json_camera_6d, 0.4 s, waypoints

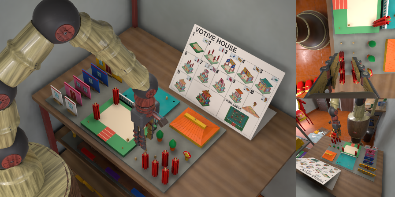R -9 141 1619, 0 65 76, 67 -56 49, 36. Base. Camera 1461, 0 -66 -75
{"arm": {"position": [-0.009, 0.141, 1.619], "rotation": [-0.744, -0.505, 0.439, 0.669, -0.563, 0.486], "gripper": 0.036}, "base": [0.000, 0.000, 0.000]}

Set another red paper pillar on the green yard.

{"arm": {"position": [-0.009, 0.174, 1.623], "rotation": [-0.739, -0.505, 0.445, 0.673, -0.549, 0.495], "gripper": 0.036}, "base": [-0.001, 0.000, 0.000]}
